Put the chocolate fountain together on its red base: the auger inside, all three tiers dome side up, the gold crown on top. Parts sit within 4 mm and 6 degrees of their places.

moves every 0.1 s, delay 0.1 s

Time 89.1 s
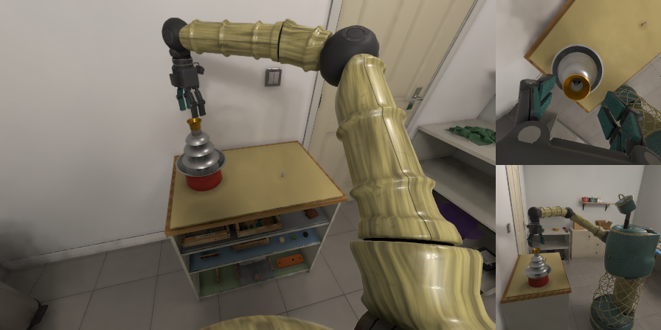C538 R448567417501600501567500426084e557518363

R509480467
R507489474
R504494485
R501497493
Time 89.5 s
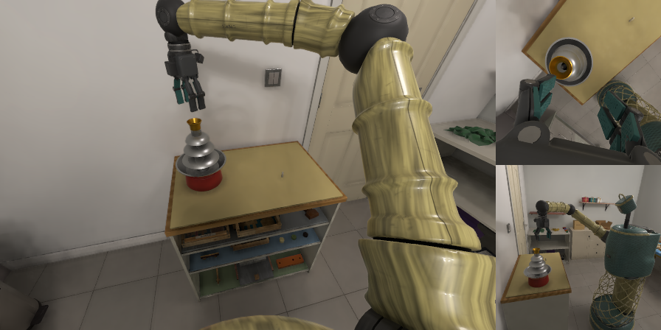C538 R452559405501600502567501426084e563513360

hold
hold
hold
hold
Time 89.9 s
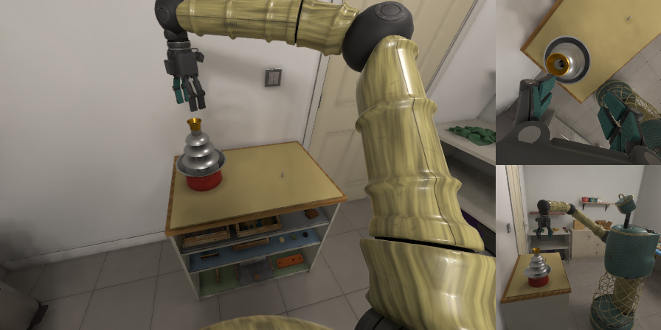C538 R452559404501600501567500426084e563513359

hold
hold
hold
hold
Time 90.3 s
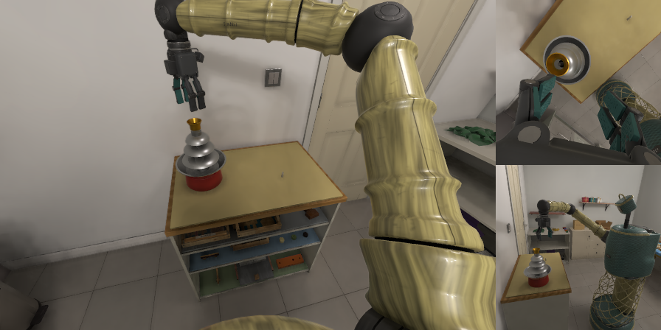C538 R452559404501600501567500426084e563513359

hold
hold
hold
hold
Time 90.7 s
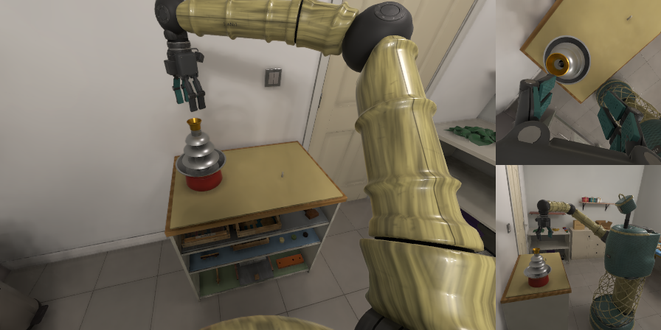C538 R452559404501600501567500426084e563513359

done
